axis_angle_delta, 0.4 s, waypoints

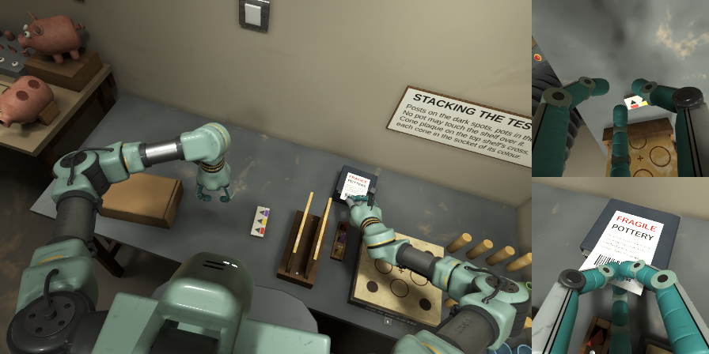R 612 -280 86, 82 16 -55, -10 -90 -42, 1, tips 0 -8 146, 7 3 147, -9 5 148. L 493 138 168, 0 0 -100, 99 13 0, 29, tips 0 23 147, 20 -11 147, -19 -11 146. Base. Camera 18 -45 1034, 54 5 -84, 18 -98 6

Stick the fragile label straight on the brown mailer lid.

right position: -0.1 0.0 -0.2; rotation: -0.10 0.99 0.14 0.3; gripper: 0.0; thumb: 0.0 1.1 -0.6; index: -1.5 -0.7 -1.0; middle: 1.8 -1.0 -1.1
left position: 0.0 0.0 0.0; gripper: 3.0; thumb: 0.0 0.0 0.0; index: 0.0 0.0 0.0; middle: 0.0 0.0 0.0
base: 0.0 0.0 0.0
